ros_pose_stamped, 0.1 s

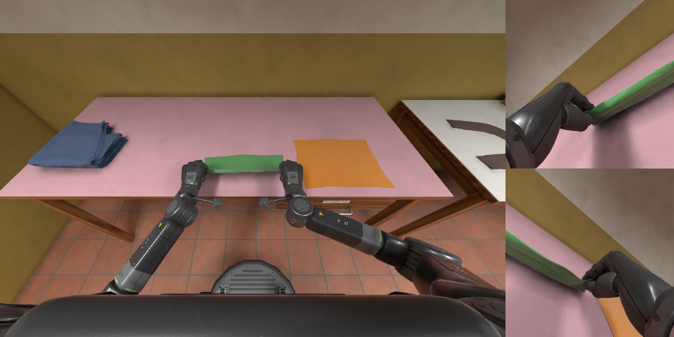R 483 -120 870, 69 0 -72, 72 0 69, 0, tips 16 42 124, 22 53 127, 2 47 124, -13 47 121, -28 49 109. L 483 193 868, 69 0 -73, -73 0 -69, 0, tips 16 -39 125, 22 -50 126, 5 -49 125, -13 -47 122, -27 -49 109. Base. Head 0 52. Camera 75 0 1411, 61 0 -80, 0 -100 0
right_pose: {position: {x: 0.4832, y: -0.1200, z: 0.8701}, orientation: {x: 0.657, y: 0.656, z: 0.264, w: 0.263}}
right_gripper: {position: 0.0000}
right_thumb: {thumb_x: 0.0156, thumb_y: 0.0423, thumb_z: 0.1245}
right_index: {index_x: 0.0224, index_y: 0.0532, index_z: 0.1265}
right_middle: {middle_x: 0.0024, middle_y: 0.0472, middle_z: 0.1236}
right_ring: {ring_x: -0.0130, ring_y: 0.0467, ring_z: 0.1214}
right_little: {little_x: -0.0280, little_y: 0.0492, little_z: 0.1092}
left_pose: {position: {x: 0.4826, y: 0.1930, z: 0.8677}, orientation: {x: -0.656, y: 0.658, z: -0.262, w: 0.260}}
left_gripper: {position: 0.0000}
left_thumb: {thumb_x: 0.0161, thumb_y: -0.0390, thumb_z: 0.1247}
left_index: {index_x: 0.0218, index_y: -0.0501, index_z: 0.1256}
left_middle: {middle_x: 0.0048, middle_y: -0.0493, middle_z: 0.1248}
left_ring: {ring_x: -0.0127, ring_y: -0.0469, ring_z: 0.1219}
left_little: {little_x: -0.0271, little_y: -0.0485, little_z: 0.1093}
base: {forward: 0.0000, left: 0.0000, turn_left: 0.000}
head: {pan: 0.000, tilt: 0.901}

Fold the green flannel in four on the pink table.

right_pose: {position: {x: 0.4701, y: -0.1200, z: 0.8620}, orientation: {x: 0.654, y: 0.653, z: 0.270, w: 0.268}}
right_thumb: {thumb_x: 0.0200, thumb_y: 0.0795, thumb_z: 0.1030}
right_index: {index_x: 0.0181, index_y: 0.0279, index_z: 0.1138}
right_middle: {middle_x: 0.0047, middle_y: 0.0407, middle_z: 0.1192}
right_little: {little_x: -0.0271, little_y: 0.0497, little_z: 0.1092}
left_pose: {position: {x: 0.4694, y: 0.1930, z: 0.8601}, orientation: {x: -0.653, y: 0.655, z: -0.268, w: 0.268}}
left_thumb: {thumb_x: 0.0208, thumb_y: -0.0777, thumb_z: 0.1032}
left_index: {index_x: 0.0185, index_y: -0.0277, index_z: 0.1143}
left_middle: {middle_x: 0.0050, middle_y: -0.0395, middle_z: 0.1195}
left_ring: {ring_x: -0.0127, ring_y: -0.0468, ring_z: 0.1219}
left_little: {little_x: -0.0270, little_y: -0.0485, little_z: 0.1094}
base: {forward: 0.0000, left: -0.0001, turn_left: 0.000}
head: {pan: 0.002, tilt: 0.900}
